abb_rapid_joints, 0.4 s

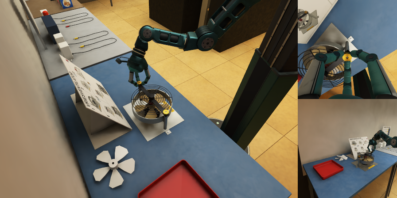R joints 2 28 77 29 -77 133, 582 36 134, 0 -1 -100, -70 -71 0, 21, tips 0 -20 152, 16 9 153, -16 9 152. Torso joints 841. Base. Camera 546 717 717, -1 -69 -72, -100 5 -4
MoveAbsJ [1.6,27.8,77.5,28.6,-77.1,133.3], vmax, fine, tool0;
g_MoveTo 20.9;
Set_thumb [0.0,-19.6,152.3];
Set_index [15.6,9.0,152.7];
Set_middle [-16.2,9.4,152.5];
Set_torso [841.0];
Set_base [0.0,0.0,0.0];

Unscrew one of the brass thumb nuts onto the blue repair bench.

MoveAbsJ [3.7,40.7,53.7,39.5,-101.3,82.8], vmax, fine, tool0;
g_MoveTo 4.4;
Set_thumb [0.0,-9.3,148.0];
Set_index [1.1,1.3,145.2];
Set_middle [-1.2,0.9,144.7];
Set_base [0.1,0.0,0.0];
